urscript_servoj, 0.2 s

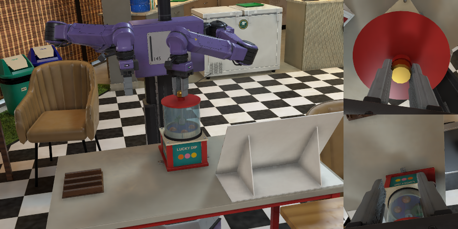R joints 123 58 68 115 -38 -108 -1, 447 -228 323, 1 -1 -100, -100 1 -1, 48. L joints 80 11 111 91 -47 -139 -101, 461 -26 294, 0 0 -100, -77 -64 0, 28. Torso joints 786. Base. Camera 1896 -327 770, -92 17 -36, 20 98 -5
servoj([2.1421, 1.0163, 1.1894, 2.0046, -0.6616, -1.8902, -0.0221]) # right
rq_move(124) # right
servoj([1.3936, 0.1990, 1.9319, 1.5887, -0.8171, -2.4286, -1.7595]) # left
rq_move(179) # left
set_torso([0.786])
set_base([0.000, 0.000, 0.0000])

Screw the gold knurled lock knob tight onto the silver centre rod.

servoj([2.1407, 1.0148, 1.1895, 2.0010, -0.6613, -1.8902, -0.0243]) # right
servoj([1.3878, 0.1969, 1.9332, 1.5850, -0.8243, -2.4292, -1.7664]) # left
rq_move(255) # left
set_base([0.000, 0.000, -0.0003])
